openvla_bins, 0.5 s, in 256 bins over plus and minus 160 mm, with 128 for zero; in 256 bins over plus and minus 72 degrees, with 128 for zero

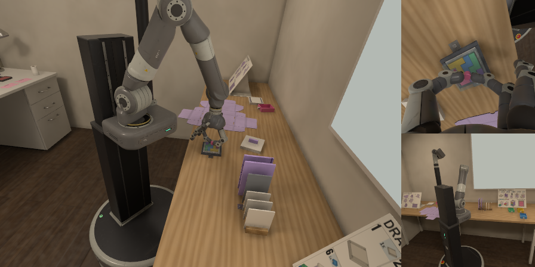R 58 49 1113, -6 85 52, -80 -35 48, 12, tips 0 -20 158, 30 105 171, 0 15 160, -30 105 171. Base. Camera 655, 6 -85 -52

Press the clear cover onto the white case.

127 135 133 128 128 128 0 128 128 129 128 128 128 128 127 128 128 128 128 128 128 128
